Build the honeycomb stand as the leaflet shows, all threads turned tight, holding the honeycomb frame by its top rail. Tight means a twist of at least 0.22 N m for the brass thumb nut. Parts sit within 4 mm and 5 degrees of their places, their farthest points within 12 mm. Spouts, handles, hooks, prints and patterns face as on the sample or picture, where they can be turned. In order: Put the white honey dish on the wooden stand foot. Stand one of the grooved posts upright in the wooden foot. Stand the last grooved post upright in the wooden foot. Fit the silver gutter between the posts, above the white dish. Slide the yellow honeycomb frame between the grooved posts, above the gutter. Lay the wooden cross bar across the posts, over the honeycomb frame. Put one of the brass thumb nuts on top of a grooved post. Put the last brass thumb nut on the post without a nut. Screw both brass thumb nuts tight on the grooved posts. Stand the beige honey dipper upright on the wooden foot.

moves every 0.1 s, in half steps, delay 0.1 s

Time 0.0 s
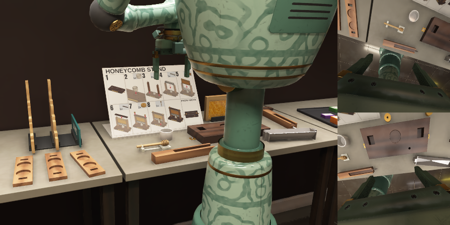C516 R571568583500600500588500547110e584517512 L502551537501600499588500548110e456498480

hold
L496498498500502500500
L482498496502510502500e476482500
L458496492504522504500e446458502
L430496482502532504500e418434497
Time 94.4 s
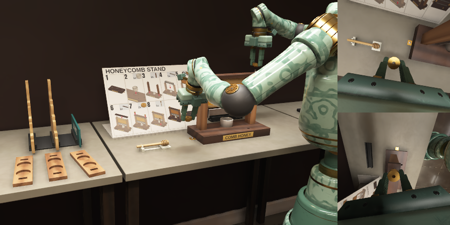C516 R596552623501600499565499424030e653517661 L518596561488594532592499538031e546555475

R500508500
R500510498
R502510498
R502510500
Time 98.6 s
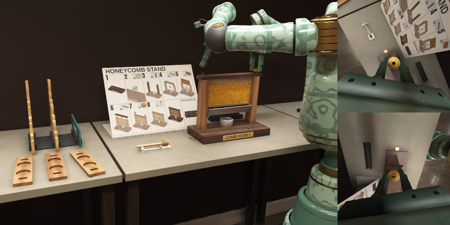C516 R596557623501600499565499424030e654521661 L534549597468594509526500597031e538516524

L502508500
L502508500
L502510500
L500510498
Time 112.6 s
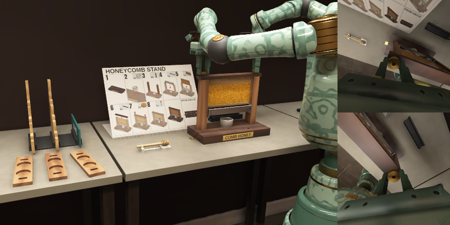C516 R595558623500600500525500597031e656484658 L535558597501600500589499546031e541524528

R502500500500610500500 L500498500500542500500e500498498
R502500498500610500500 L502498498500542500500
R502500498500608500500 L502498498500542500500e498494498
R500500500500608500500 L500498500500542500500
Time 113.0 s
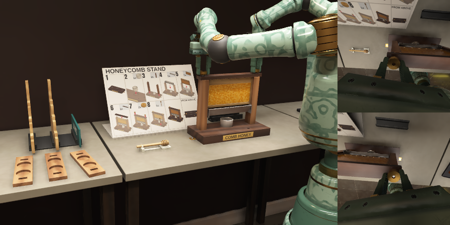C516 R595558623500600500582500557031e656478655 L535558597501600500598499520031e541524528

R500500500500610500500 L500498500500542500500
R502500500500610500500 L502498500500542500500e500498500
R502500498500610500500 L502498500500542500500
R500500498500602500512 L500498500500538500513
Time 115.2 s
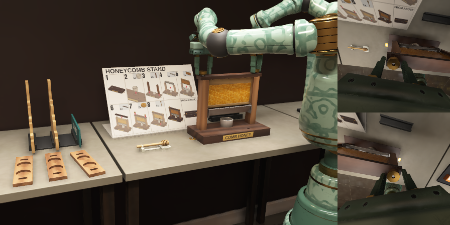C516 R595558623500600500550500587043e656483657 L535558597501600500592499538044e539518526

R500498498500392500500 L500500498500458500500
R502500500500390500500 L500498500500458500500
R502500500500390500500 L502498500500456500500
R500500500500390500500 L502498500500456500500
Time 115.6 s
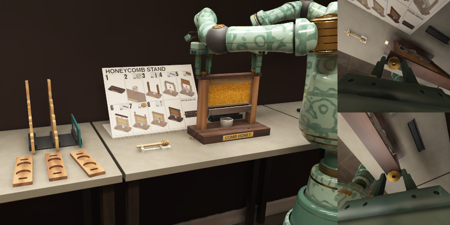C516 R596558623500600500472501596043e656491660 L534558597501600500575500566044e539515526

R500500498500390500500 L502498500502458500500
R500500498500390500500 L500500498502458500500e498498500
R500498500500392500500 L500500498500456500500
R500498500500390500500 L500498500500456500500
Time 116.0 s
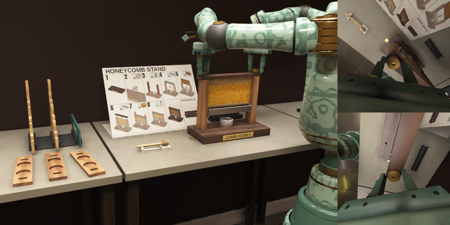C516 R595558623501600499411501545043e656498661 L535558597501600500551500586044e538514525

R502500500500390500500 L502498500500458500500
R502500498500390500500 L502498498500458500500
R502500498500390502500 L500498498500456500500
R500500500500390502500 L500500498500456500500
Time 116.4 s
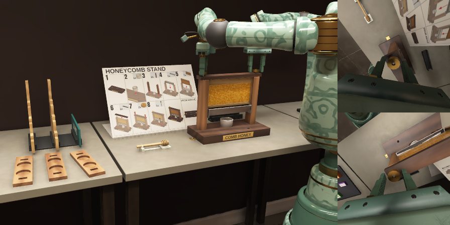C516 R596558623501600500406501466043e656505662 L535558597501600500520500598044e538511525

R500500500500392500500 L500500500500456500500
R500498498500390500500 L500498500500458500500
R500498498500390500500 L500498500500458500500
R502500500500390500500 L502498498500458500500
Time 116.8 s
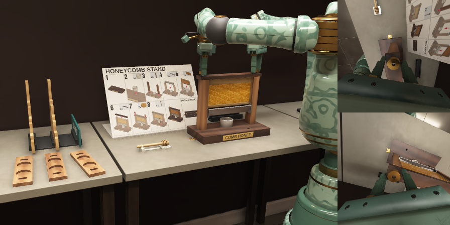C516 R595558623500600499460500408043e655512662 L534558597500600500488500599044e538508525

R502500500500390500500 L502500498500456500500
R500500500500390500500 L500498500500456500500
R500500498500390500500e494540494 L500498500502456500500
R500500498500398502481 L502500498500460500481
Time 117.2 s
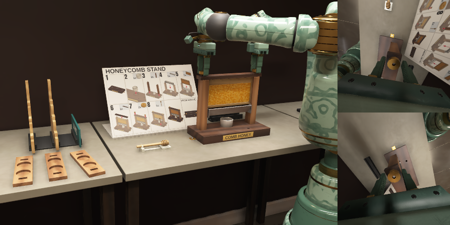C516 R596558623501600500539499408043e654519661 L534558597500600500457501590044e538506524

R502498498500436500500 L502498498500476500500
R502498500500476500500 L502498500500490500500
R502498500500496500500
R502498500500500500493
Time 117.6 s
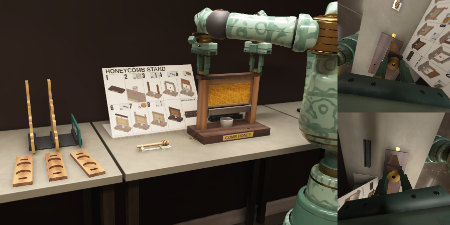C516 R596558623500600499571499430030e654523661 L534558597501600500443501582031e538505524

R500498500500500500504 L502498500500502500490
hold
L502498500500500500500
hold
hold
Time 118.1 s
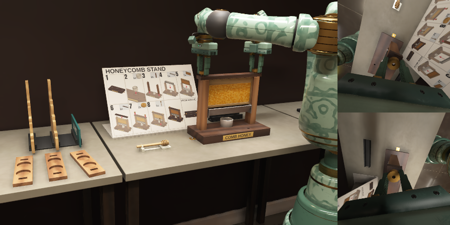C516 R595558623500600499572499430030e654523661 L535558597500600500443501582031e538505525

hold
hold
R502498498
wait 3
R500498498500546500500 L500498498500526500500
R500498498500590500500 L500498498500552500500e498522500
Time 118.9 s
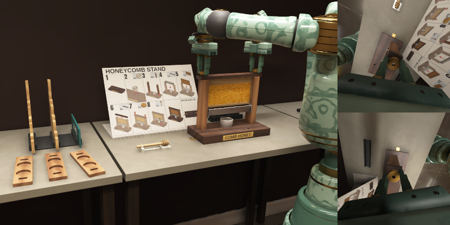C516 R596558623500600500569499428030e654521661 L535558597500600499445501583031e538505525

R502498500500608500500 L500498498500564500500
R502498500500604500500 L500498500500562500500
R502498500500580500500 L502498500500546500500
R502498500500554500500 L502498500500530500500
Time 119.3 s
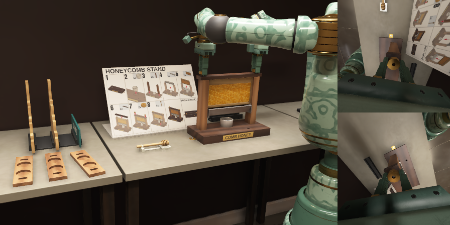C516 R595558623500600499501499400030e655514662 L534558597501600500486500599031e538509525

R502498498500540498500 L502498500500524500500
R500498498500536498500 L500498498500522500500
R502498498500536500500 L500498498500520500500
R502498500500540500500 L502498498500524500500
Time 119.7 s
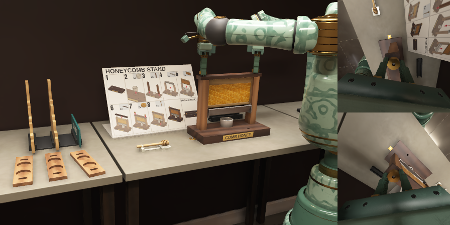C516 R595558623500600500471500404030e656511662 L534558597501600500504500600031e538510525

R502498500500566498500 L502498500500538500500
R500498500500594498500e498474498 L502498500500554500500
R502498498500606500500 L502498500500562500500
R502498498500608500500 L502498498500564500500
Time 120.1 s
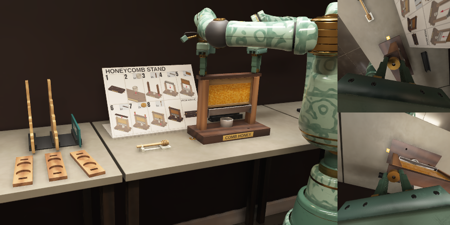C516 R595558623500600500425500434030e656506662 L535558597501600500535500594031e538513525

R502498500500610500500 L502498498500564500500
R502498500500606498500 L500498500500562500500e504524504
R502498498500580498500 L500498500500546500500
R502498498500552500500 L502498500500530500500
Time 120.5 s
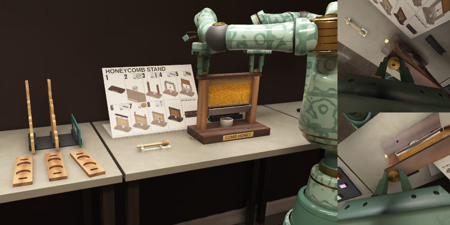C516 R595558623500600500400500505030e656500662 L534558597501600500573499569031e539517526

R502498500500540500500 L502498498500522500500
R502498500500536500500 L502498498500522500500
R502498500500536500500 L500498498500522500500
R502498498500542500500 L500498500500524500500
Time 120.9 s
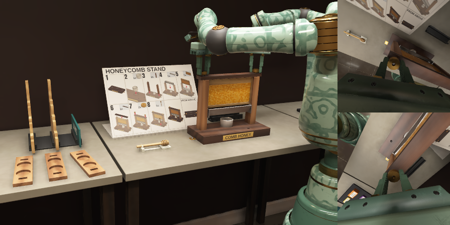C516 R595558623500600500406500534030e657497661 L535558597501600500584499555031e539518526

R500498498500566498500 L500498500500538500500
R500498498500592498500 L502498498500554500500
R502498500500606500500 L502498498500562500500
R502498500500606500500 L502498498500562500500
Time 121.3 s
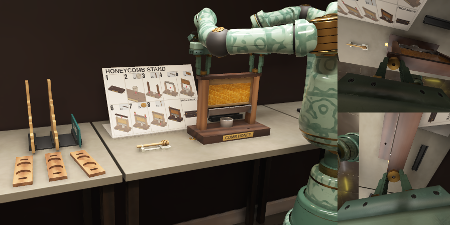C516 R595558623500600500438500578030e656492660 L535558597501600500597499526031e539520527

R502498500500580500500 L500498500500546500500
R502498498500552500500 L500498500500530500500
R502498498500540500500 L502498498500522500500e504512504
R502498500500536500500 L502498498500522500500
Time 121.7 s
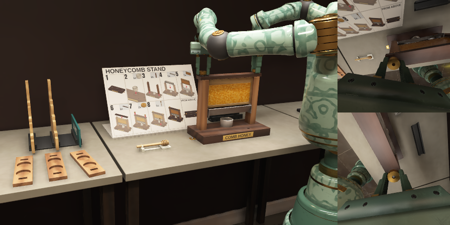C516 R595558623500600500487500599030e656487659 L534558597501600500600499495031e540522527

R502498500500536500500 L502498500500522500500
R500498498500542500500 L502498500500524500500
R500498498500566500500 L502498498500538500500
R500498498500592500500 L500498498500554500500e500500500
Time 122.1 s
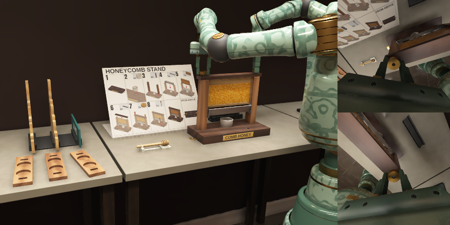C516 R595558623500600500518500598030e656484658 L535558597501600500597499477031e541524528

R502498498500606500500 L500498498500562500500
R502498500500610500500 L500498498500564500500e500500502
R502498500500610500500 L502498500500564500500
R502496498500606500500 L502498500500562500500e500500500
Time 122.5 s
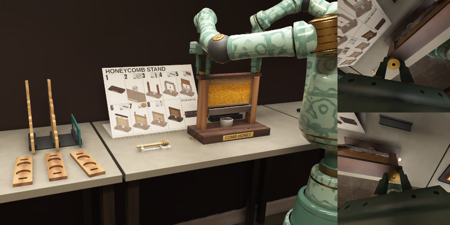C516 R595558623500600499582500557030e655477654 L535558597501600500577499436031e541525528

R502496498500580500500 L502498498500546500500e496492498
R500496498500552500500 L500498498500530500500
R500496500500540500500 L500498498500522500500
R502496500500536500500 L500498500500522500500
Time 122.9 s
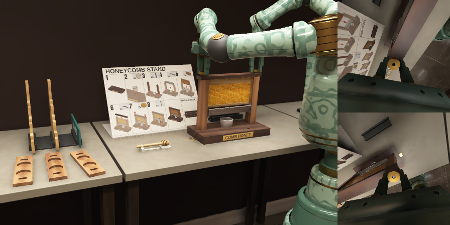C516 R595558623500600499600500508030e654472651 L535558597501600500554499416031e541524528

R502496498500536500500 L500498498500522500500
R502496498500540500500 L502498498500524500500
R500496498500566500500 L502498498500538500500e498494498
R502496498500586500514 L502498500500550500513
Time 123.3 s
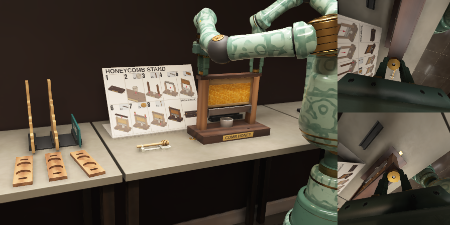C516 R595558623500600499597500477030e654468648 L535558597501600500538499407031e541524528

R502496498500564500500 L500498498500536500500
L500498498500516500500
R500500500500504500500
hold
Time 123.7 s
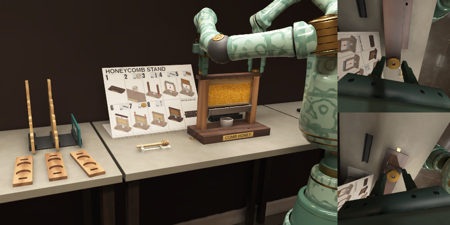C516 R595558623500600499583500444044e653465645 L535558597501600500517500401044e541525528

hold
hold
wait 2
R502500500500454500500 L502500500500472500500
R502498500500410500500 L502500500500444500500
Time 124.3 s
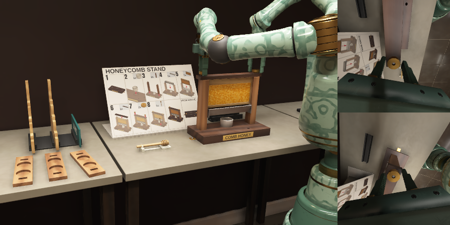C516 R595558623500600499584500446044e653466647 L535558597501600500519499402044e541524528

R502500500500392500500 L500498500500432500500
R500500500500390500500 L500498500500432500500
R500500498500390500500 L500498498500434500500
R500498500500390500500 L500498498500434500500
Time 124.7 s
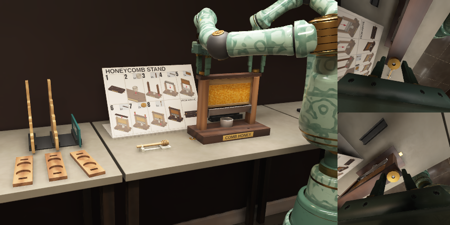C516 R595558623500600499597500523044e655475653 L535558597501600500563499422044e539520527

R502500500500390500500 L500498500500434500500
R500500498500390500500 L502500500500432500500
R500500498500390500500 L502498500500432500500
R500498500500390500500 L502498498500434500500e498488498
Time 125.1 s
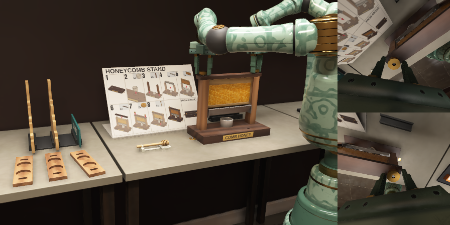C516 R595558623500600499550500586044e656483657 L535558597501600500592499462044e538515526

R502498500500390502500 L500498498500434500500
R502500500500392502500 L502500500500432498500
R502500498500390500500 L500498500500432500500
R500500498500390500500 L500498498500434500500
